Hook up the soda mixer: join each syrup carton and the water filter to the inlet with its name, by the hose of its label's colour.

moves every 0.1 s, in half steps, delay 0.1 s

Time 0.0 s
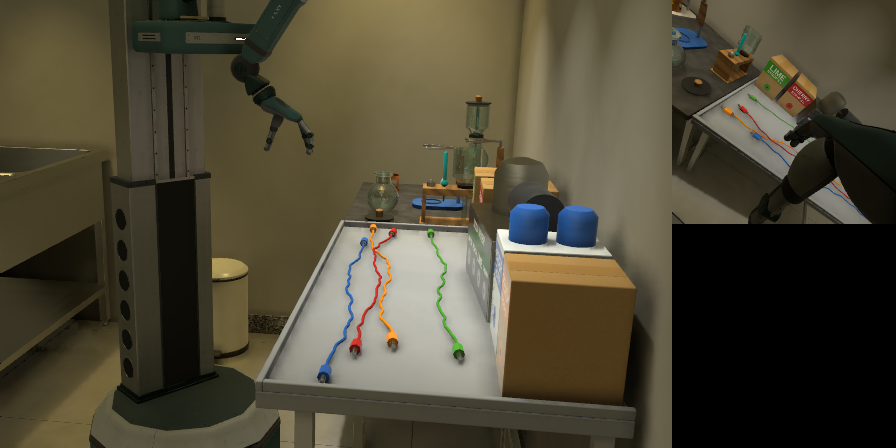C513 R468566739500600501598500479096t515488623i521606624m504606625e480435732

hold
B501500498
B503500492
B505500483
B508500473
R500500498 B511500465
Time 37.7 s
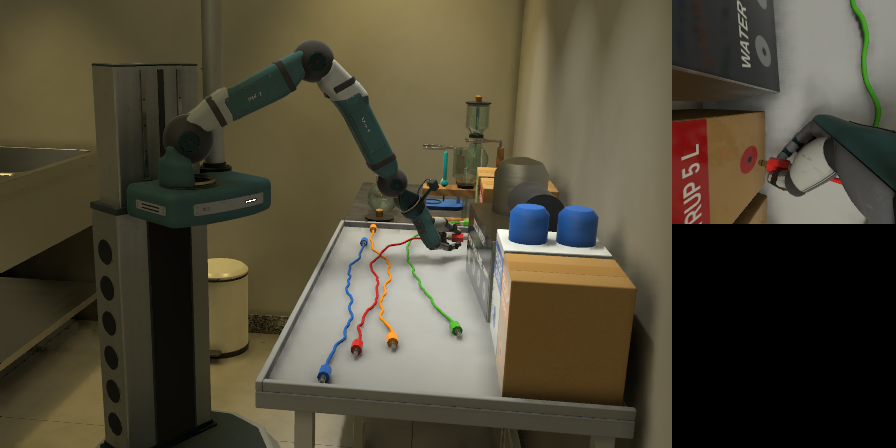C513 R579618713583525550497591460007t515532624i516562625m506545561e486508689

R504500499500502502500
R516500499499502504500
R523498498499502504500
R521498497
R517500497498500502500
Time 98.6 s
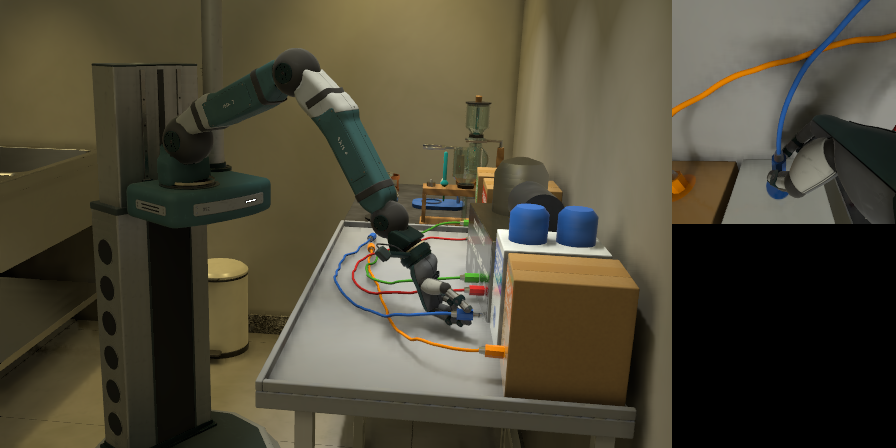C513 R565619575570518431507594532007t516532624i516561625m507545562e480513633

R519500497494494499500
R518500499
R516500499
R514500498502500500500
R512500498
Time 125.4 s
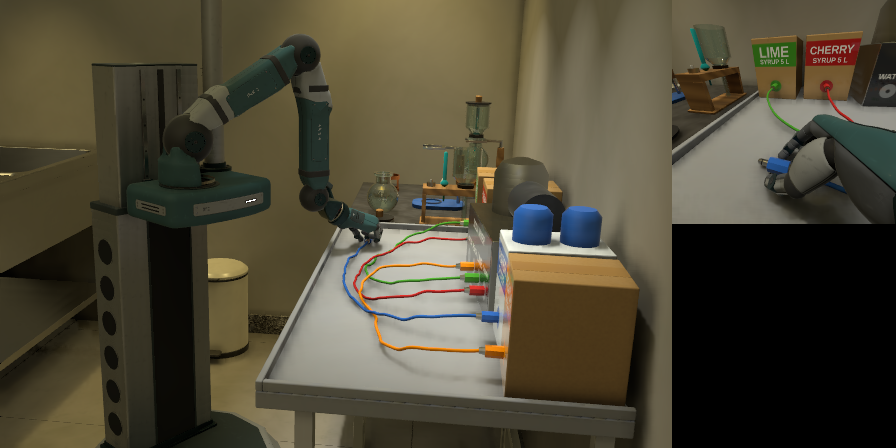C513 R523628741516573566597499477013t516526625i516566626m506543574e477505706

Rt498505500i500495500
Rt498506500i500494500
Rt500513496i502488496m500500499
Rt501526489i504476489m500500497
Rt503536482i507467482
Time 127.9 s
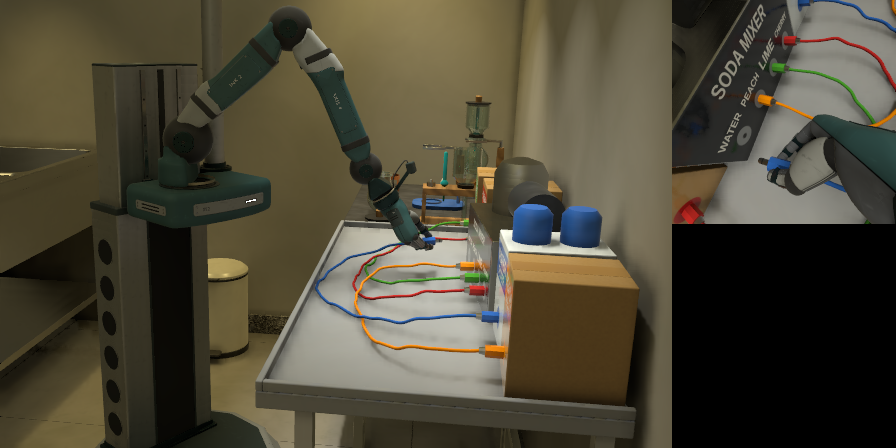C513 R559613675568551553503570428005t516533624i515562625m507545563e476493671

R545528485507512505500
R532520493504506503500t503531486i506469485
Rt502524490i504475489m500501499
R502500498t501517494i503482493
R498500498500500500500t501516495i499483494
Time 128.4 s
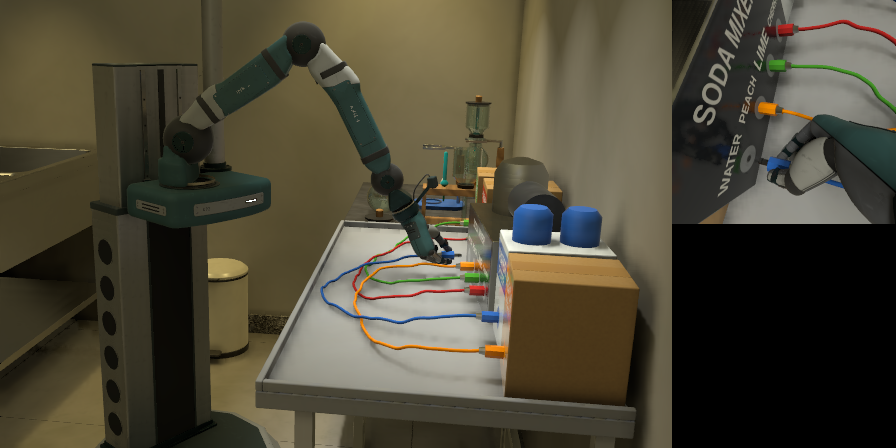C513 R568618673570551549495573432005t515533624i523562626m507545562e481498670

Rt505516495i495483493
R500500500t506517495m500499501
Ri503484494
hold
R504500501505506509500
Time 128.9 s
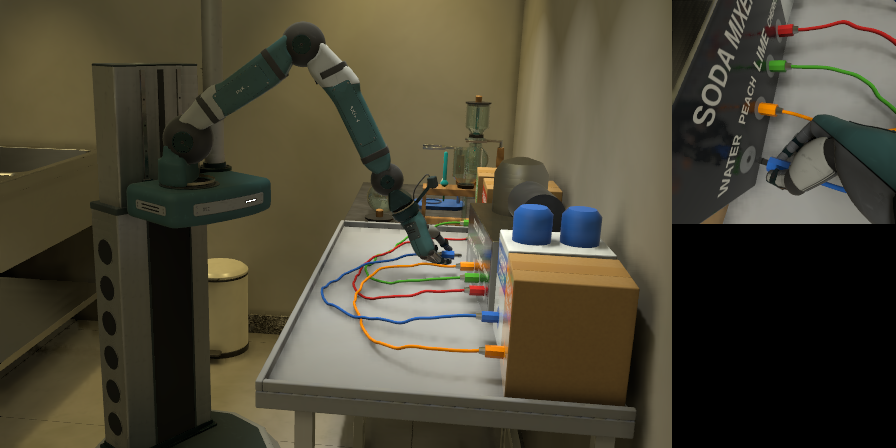C513 R568618672570551549495573432007t517532625i515561625m507545562e481498670

R510498502509512518500
R514498504510516524500
R514498504508516524500
R512498502505510517500
R510500500
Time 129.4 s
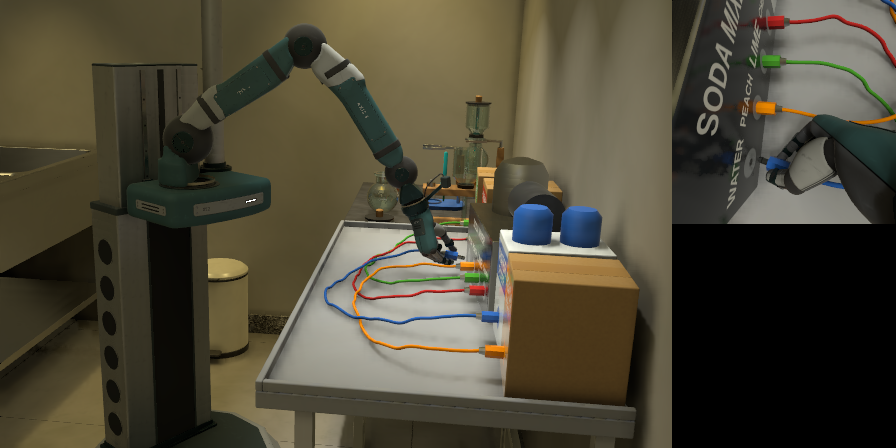C513 R570618673566559545475575438006t518532625i516562625m507545563e482500671

R508500499
R506500499
R508500499
R512500500
R510498500
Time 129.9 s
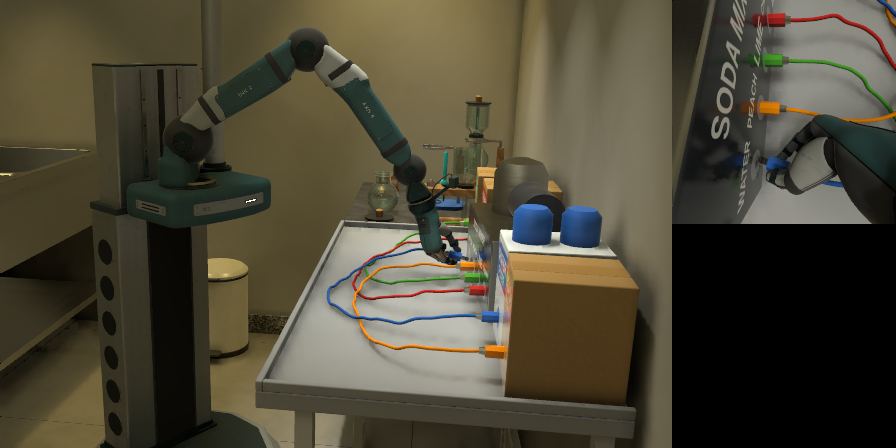C513 R572619673565561545473574439006t517532625i516562625m507545563e484501671

R508498499t502520493i503480493
Rt503523491i504476490
Rt504526489i505473488
Rt505529487i506470486
Rt506532485i507467484
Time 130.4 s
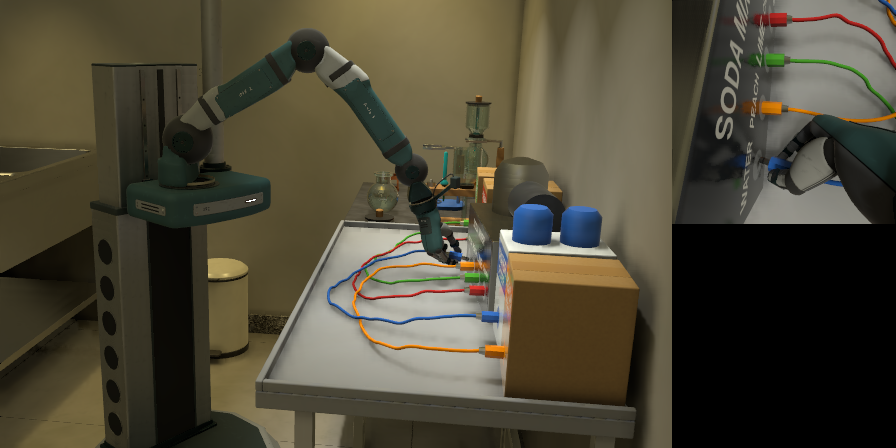C513 R573619673565561545473574439005t516533624i515563625m507545563e484502671

R504498501t505533484i507465482
R498498500
R490500500
R484500499t505532485i507466483
R484498501t503525489i505472488m500501499
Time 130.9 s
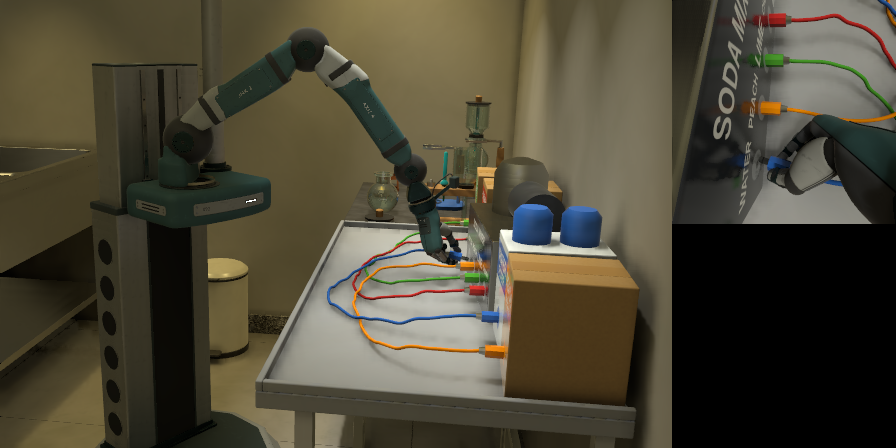C513 R572618673566560545473575439005t517534624i515562625m507545563e483501671

Rt502518494i503479493
Rt501515495i503483494
hold
hold
R500500498497492495500
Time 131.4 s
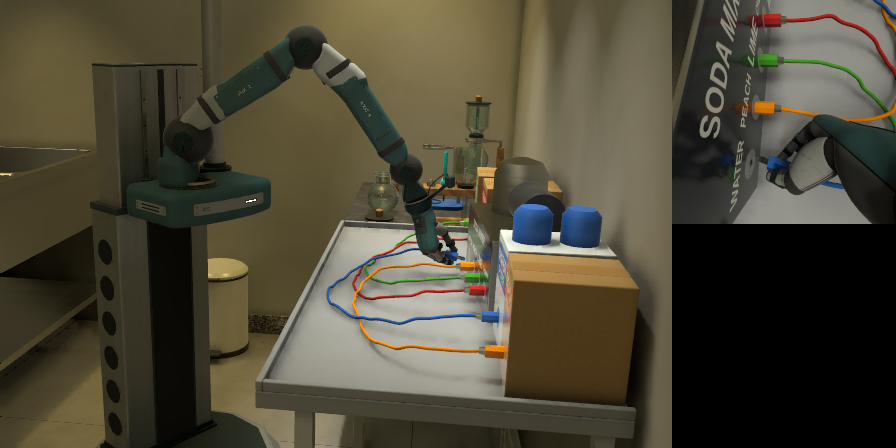C513 R570618673566560545474575439006t518532624i515562625m507546562e482500671

R502500498491484491500
R502498498490480488500
R502498498490480488500
R500500498488480488500
R502498498490480488500
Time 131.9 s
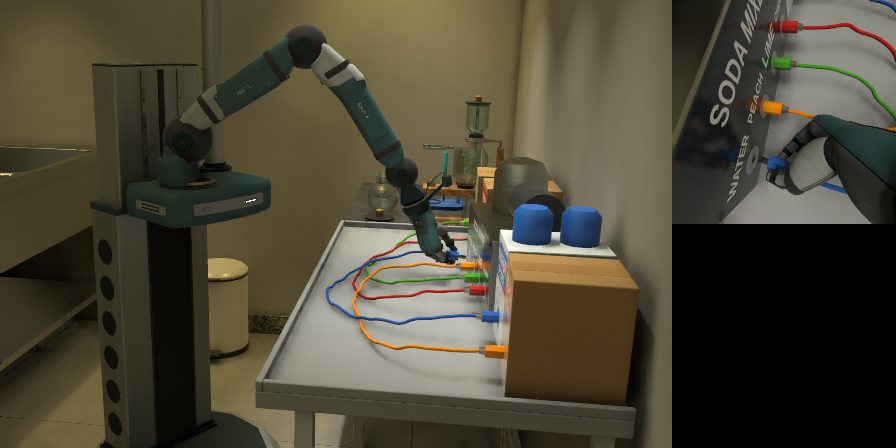C513 R570618673564558550488572431006t518532624i516562625m507546562e482499670

R504498499493488493500
R506500499
R508500499
R508500499
R508500499
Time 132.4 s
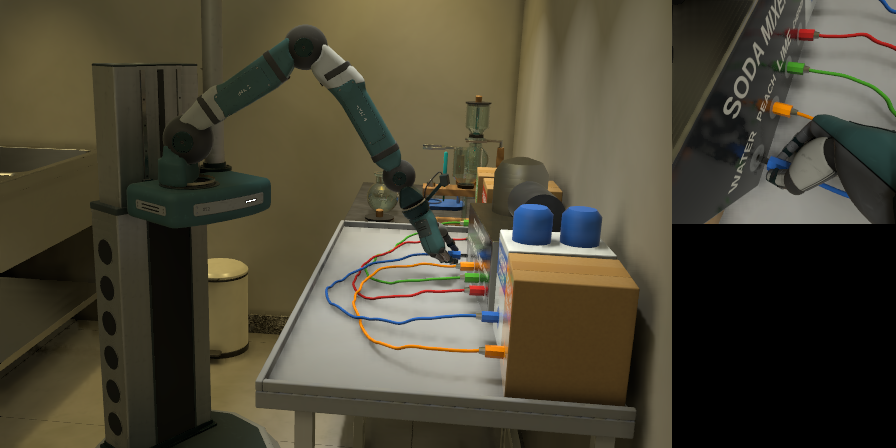C513 R572618673562558553499568427006t518532624i516562625m507546562e483500670

R511500498
R508500499
hold
R502498500t500518494i503481493m500499501
Rt501521492i504477491
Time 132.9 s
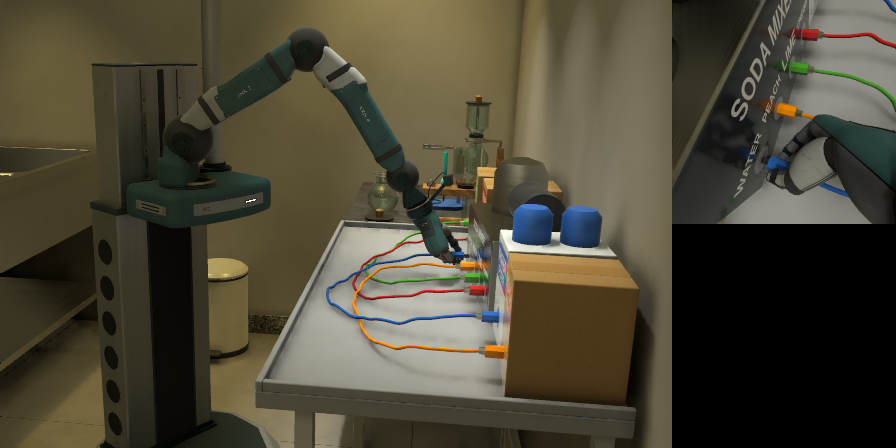C513 R574618673562558553498568427006t517533624i515562625m507546562e483501670

Rt502526489i505473488
R508500499t503529487i506470486
R516500501498498498500t503532485i507467483
R522498502t504533484i507465482
R526496502
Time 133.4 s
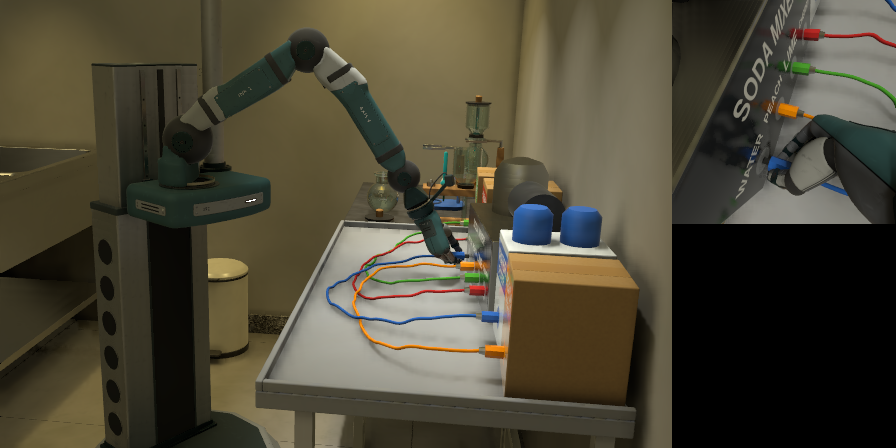C513 R575618673562558553499568427005t516534624i515562625m507545562e484502670

R518498501t504533485
R514498500
R506498501
R500500500
R500500500
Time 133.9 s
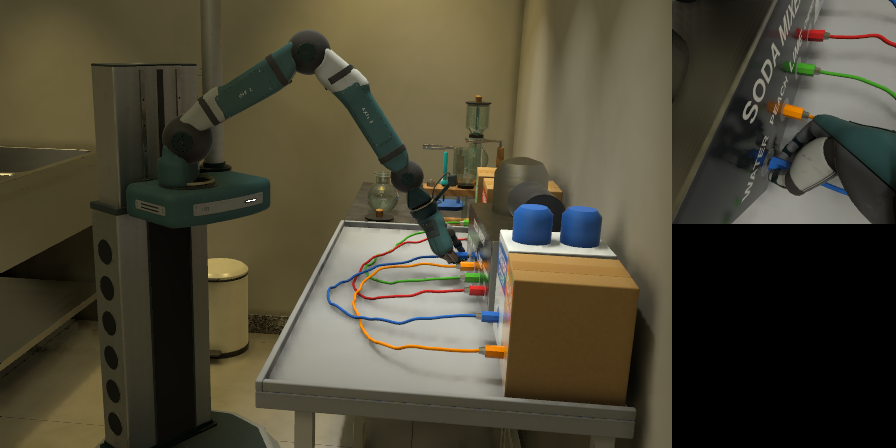C513 R576618673562558553499568427005t516534624i515562625m507545562e484502670

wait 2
Rt502518494i503481493
Rt499500500i500499500
Rt500498500i500502500
Rt500496500i500504500
Rt500493500i500505500m500500502
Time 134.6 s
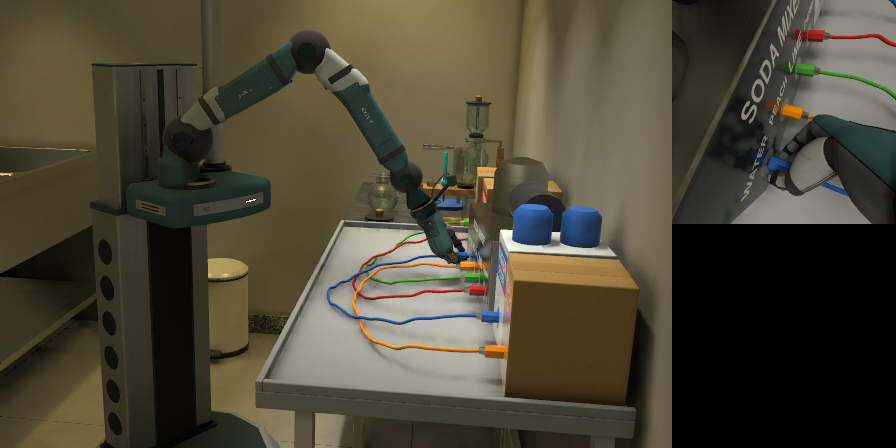C513 R576618672562557553500568427009t516531624i515565626m507545563e484502669

Ri500505500m500499507
Rt499497500i500501500m500498508
Rm499499507
R490500500m499500505
R478500500502504500500m500500502
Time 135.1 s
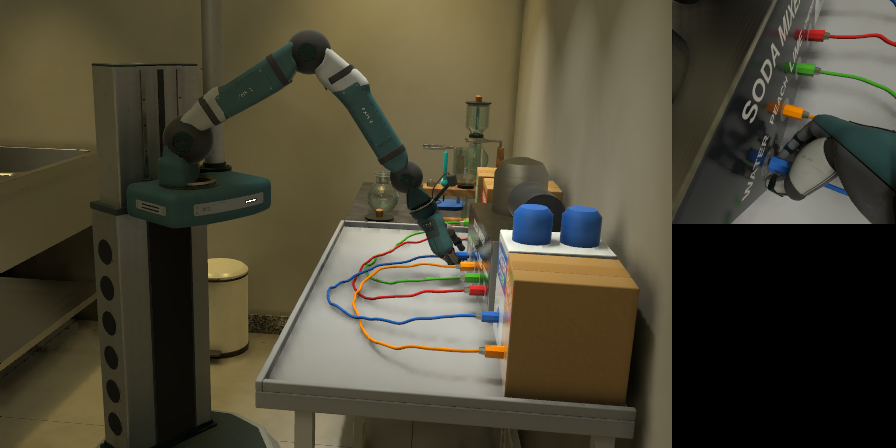C513 R576618673562557553500568427015t515525624i515568626m506543571e484502670

R470500499m500500502
R468498499502504500500m500501502
R476498498502504500500
hold
R498500500
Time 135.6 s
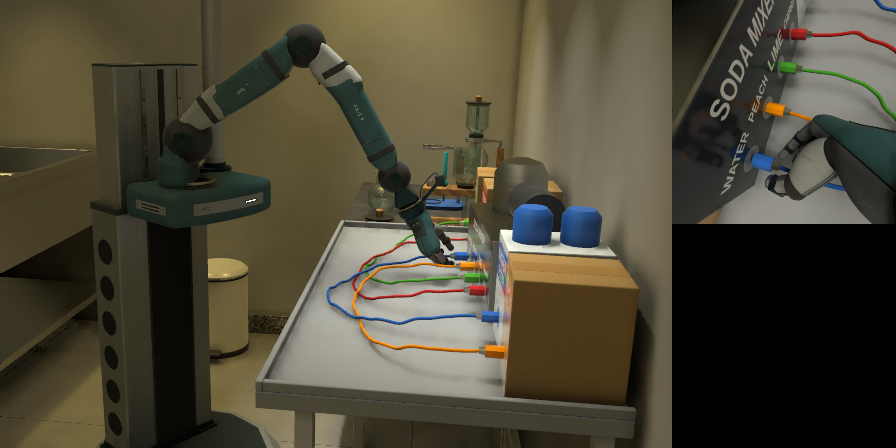C513 R569618672564557552497569428015t515526624i515568626m506544574e482499669

hold
hold
Rt500505500i500494500
hold
Rt500505500i500494500
Rt500504500i501494500
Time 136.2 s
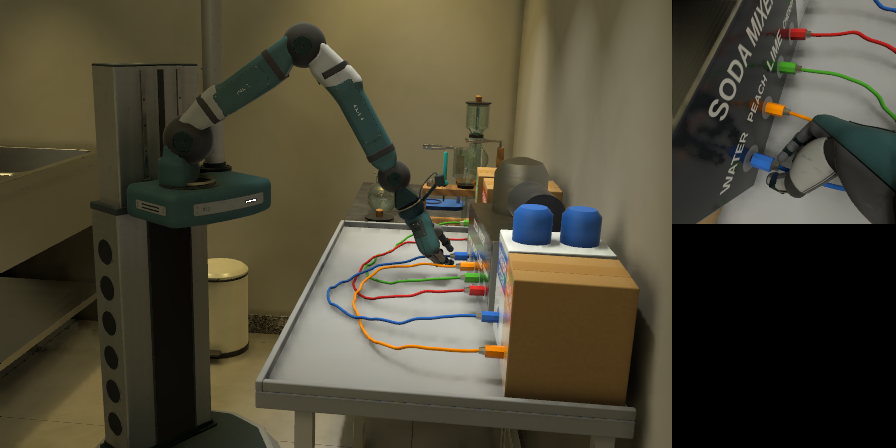C513 R569618672564557552497569428009t515530624i515563626m506544574e482499670

Rt500504500i501494500
Rt500504500i501494500
Rt500504500i500499500
Rt500505500
Rt500506498i501491497m500500499
Rt501512496i503483494m500500497
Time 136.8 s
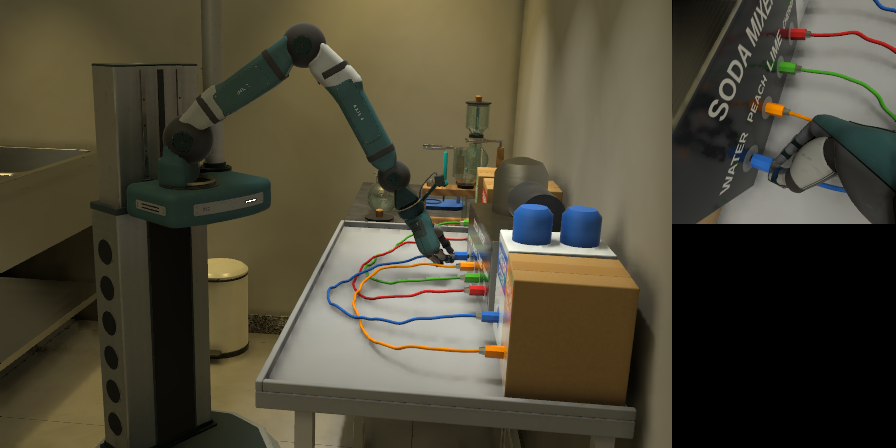C513 R569618672564557552497569428002t515535625i516559626m506544574e481499669

Rt502517493i504477491
Rt502518493m500500497
R514496502t502519493m500500497
R538490504m500500497
R546490503m500500497
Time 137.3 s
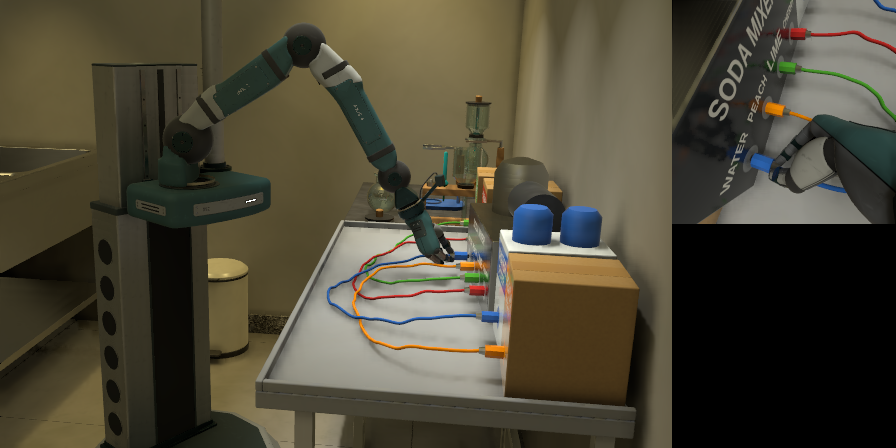C513 R569618672564557552497569428000t514536624i516556626m506544570e482499670

R538494500
R522498502i504477491m500500497
R512500504
R502502502
R498502502m500500497
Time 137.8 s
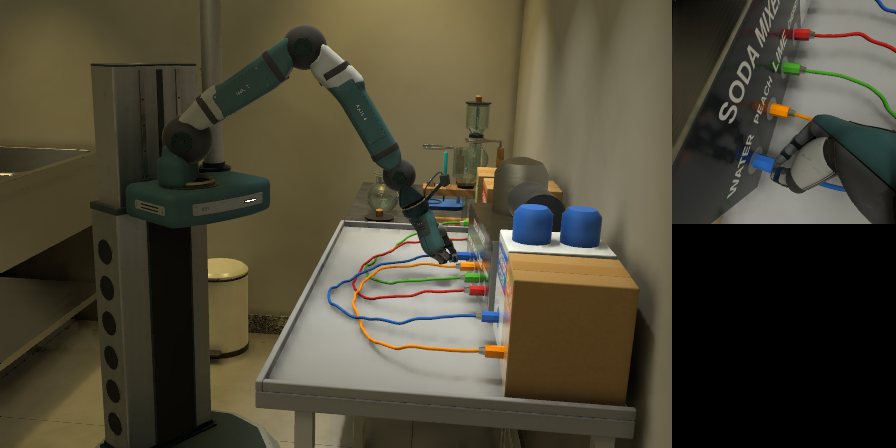C513 R571618672563557552496569428000t514537624i517557626m506544566e482500669

R498500502
hold
hold
R500500500m500501499
R496496497t501509496i500487494m500500502
R485488490500502500500t500492500i499508499m500500506
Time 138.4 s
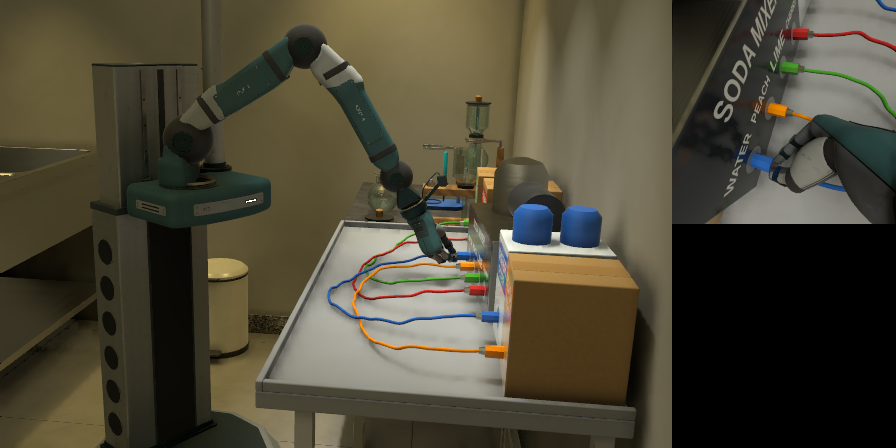C513 R570618672564557552497569428000t515536624i518557626m506545563e482499669

R473474481500504500500t500480500i498521499m500499510
R459454475t500477501i498526500
R452438474498502498500t500484500i498517500m500500505
R446428483495496495500t500494500i499506500m500500502
R442422495491490492500
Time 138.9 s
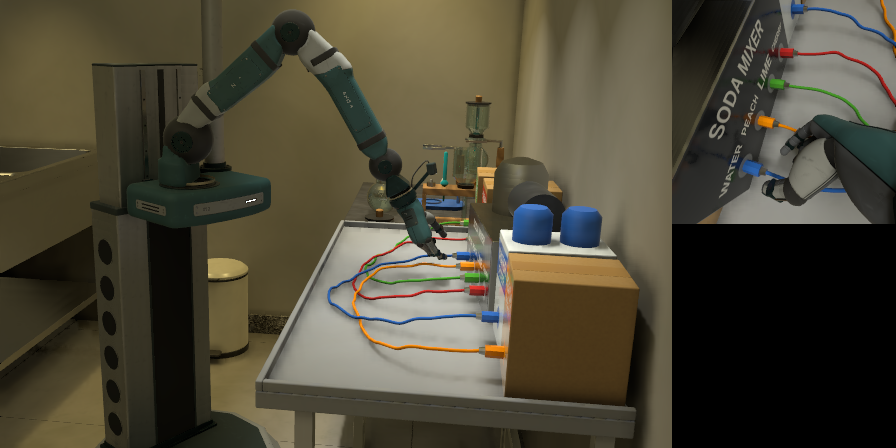C513 R563609667566557550496569428030t515516624i515579625m506544573e474490668

R440424511489484490500
R436430520488480488500
R437434526486476488500
R441438525485476490500
R452450521487482492500
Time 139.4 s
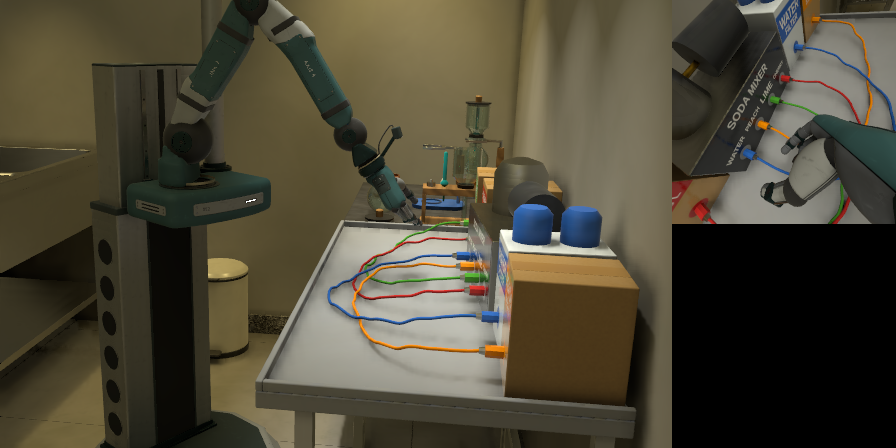C513 R546589670563556554514560421032t515514624i515580625m506544574e451475669

R467464517491488492500
R482482511497492495500
hold
hold
hold
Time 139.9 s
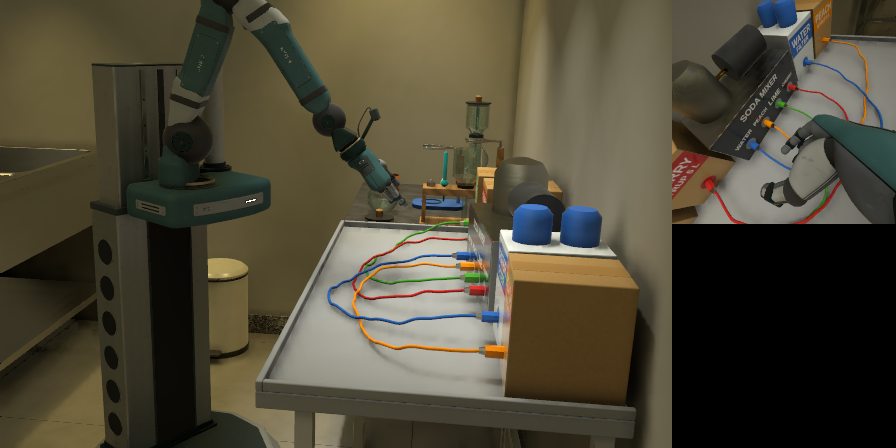C513 R538581673561556556525554419032t515514624i515580625m506544574e440471671

R500500502500500500500
hold
hold
hold
hold
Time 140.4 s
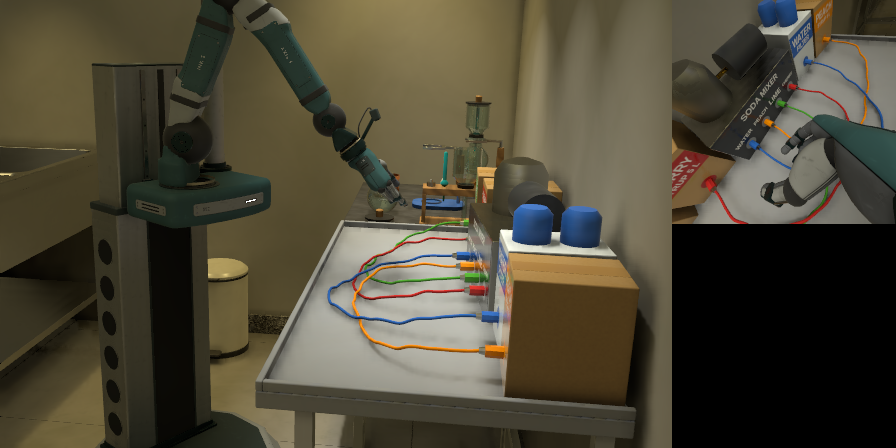C513 R538581673561556556525554419032t515514624i515580625m506544574e440471671

hold
hold
hold
hold
hold
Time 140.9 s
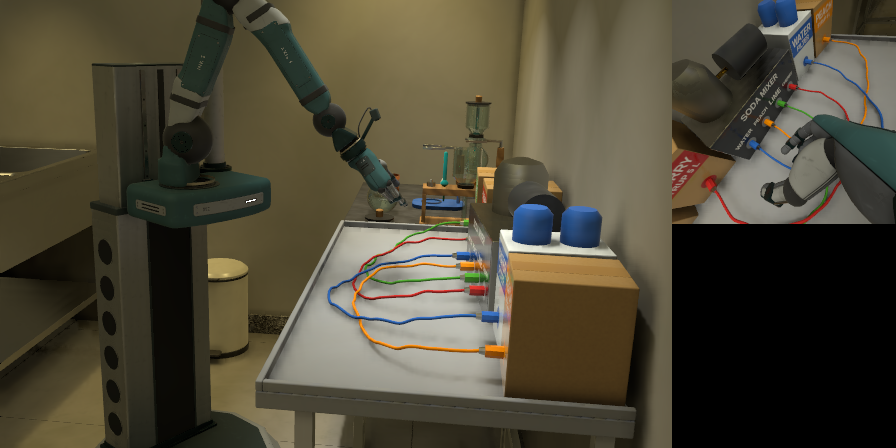C513 R538581673561556556525554419032t515514624i515580625m506544574e440471671

done
